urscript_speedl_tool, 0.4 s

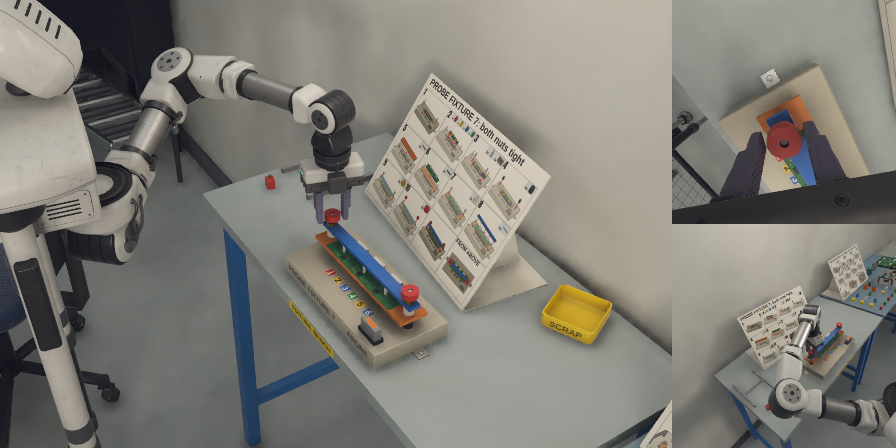R -8 979 1309, 0 100 0, 96 0 27, 38. Base. Camera 1097, 0 61 79, 100 0 0

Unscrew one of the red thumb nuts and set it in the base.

speedl(in_tool([0.000, -0.001, 0.001, 0.00, 0.00, 2.20]), a=5)
rq_move(167)
set_base([0.000, 0.000, 0.000])
